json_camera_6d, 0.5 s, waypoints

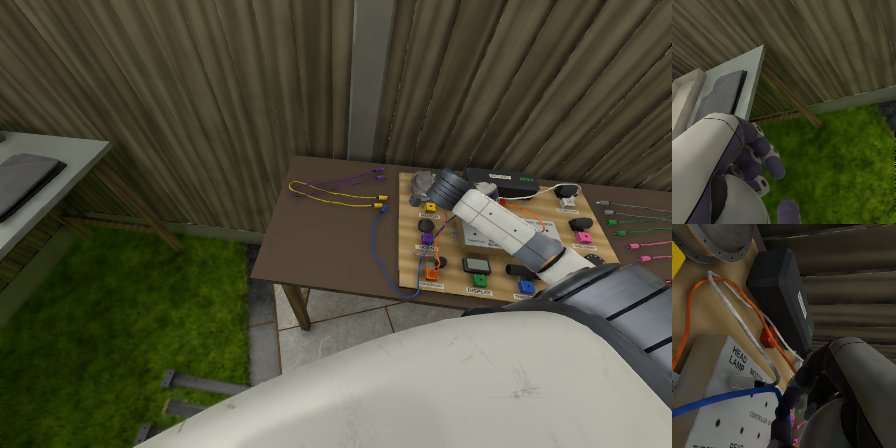R 395 -20 697, 61 66 44, 45 -74 50, 1, tips 18 35 107, 18 58 109, 7 44 63, -10 43 56, -22 42 50. L -563 140 314, 0 57 82, 37 76 -53, 10, tips 17 -29 107, 18 -65 108, 6 -43 74, -10 -40 66, -21 -40 59. Base. Head -22 55. Camera 1474, 0 -57 -82
{"right": {"position": [0.395, -0.020, 0.697], "rotation": [-0.655, 0.110, 0.747, 0.447, -0.741, 0.501], "gripper": 0.001, "thumb": [0.018, 0.035, 0.107], "index": [0.018, 0.058, 0.109], "middle": [0.007, 0.044, 0.063], "ring": [-0.010, 0.043, 0.056], "little": [-0.022, 0.042, 0.050]}, "left": {"position": [-0.563, 0.140, 0.314], "rotation": [0.928, -0.304, 0.214, 0.372, 0.762, -0.530], "gripper": 0.010, "thumb": [0.017, -0.029, 0.107], "index": [0.018, -0.065, 0.108], "middle": [0.006, -0.043, 0.074], "ring": [-0.010, -0.040, 0.066], "little": [-0.021, -0.040, 0.059]}, "base": [0.000, 0.000, 0.000], "head": [-0.387, 0.959]}

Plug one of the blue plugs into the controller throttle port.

{"right": {"position": [0.401, -0.036, 0.659], "rotation": [-0.805, -0.179, 0.565, 0.490, -0.738, 0.464], "gripper": 0.000, "thumb": [0.020, 0.051, 0.098], "index": [0.022, 0.042, 0.099], "middle": [0.007, 0.045, 0.063], "ring": [-0.010, 0.043, 0.056], "little": [-0.021, 0.042, 0.050]}, "left": {"position": [-0.563, 0.140, 0.314], "rotation": [0.928, -0.303, 0.215, 0.372, 0.762, -0.530], "gripper": 0.010, "thumb": [0.017, -0.029, 0.107], "index": [0.017, -0.064, 0.108], "middle": [0.006, -0.043, 0.075], "ring": [-0.010, -0.040, 0.066], "little": [-0.021, -0.039, 0.060]}, "base": [0.000, 0.000, 0.000], "head": [-0.387, 0.959]}
